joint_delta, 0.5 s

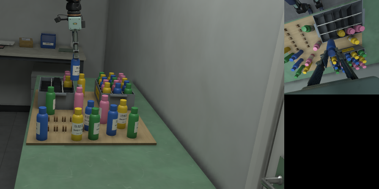R joints -3 22 25 94 -13 62 31, 511 190 290, 10 0 -99, -1 100 0, 28. Torso joints 408. Base. Camera 425 -1547 609, 24 93 -28, 97 -22 11

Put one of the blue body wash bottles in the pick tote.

R470489504553494464546472 B500500500
